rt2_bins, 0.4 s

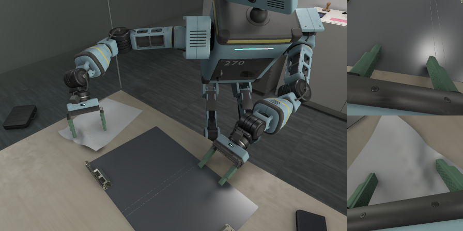R 439 -692 16, 49 16 -86, 31 -95 0, 103. L 665 -254 16, 51 -70 -50, -81 -59 0, 80. Camera 1151 -412 645, -78 5 -62, 6 100 0

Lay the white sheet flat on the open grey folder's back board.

0 146 144 128 128 128 128 11 128 128 128 128 128 128 69
